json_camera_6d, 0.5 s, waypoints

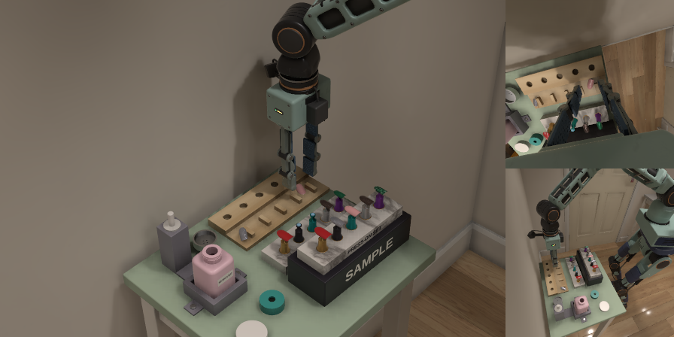R 82 4 1476, 4 78 63, 70 -47 53, 41. Base. Camera 990, -4 -78 -63
{"arm": {"position": [0.082, 0.004, 1.476], "rotation": [-0.711, -0.420, 0.564, 0.702, -0.472, 0.534], "gripper": 0.041}, "base": [0.000, 0.000, 0.000]}

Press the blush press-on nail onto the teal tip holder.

{"arm": {"position": [0.081, 0.003, 1.474], "rotation": [-0.321, -0.586, 0.744, 0.946, -0.233, 0.225], "gripper": 0.041}, "base": [0.000, 0.000, 0.000]}
